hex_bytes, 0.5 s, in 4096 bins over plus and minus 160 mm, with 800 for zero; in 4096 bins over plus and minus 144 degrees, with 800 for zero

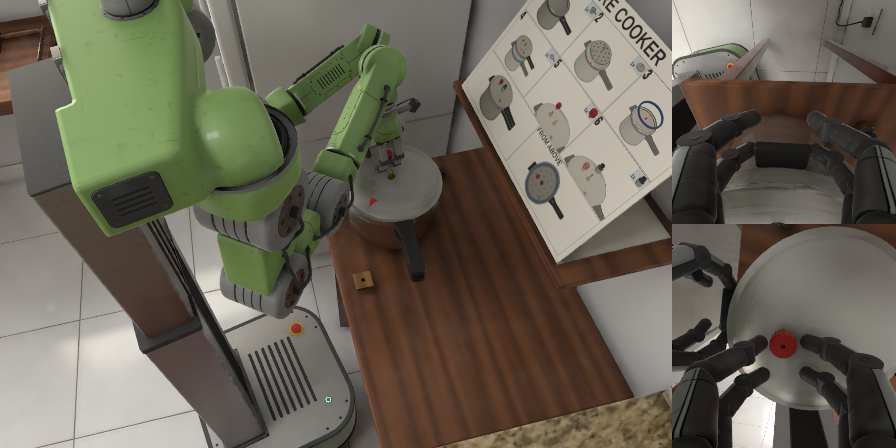R 52 941 835, 0 100 0, 45 0 -89, 31, tips 18 -23 147, 18 24 146, -18 23 147, -18 -23 147. L 51 1010 939, 5 97 -25, 98 0 22, 43, tips 18 30 147, 18 -30 147, -18 -35 147, -18 34 147. Base. Camera 1911, -4 82 57, 100 5 0

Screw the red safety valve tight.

7FF8018018007FF816F398008567F78007977F18007567ED80089E7EF800800800800800800A70800800800800800800800800800800800800800800800
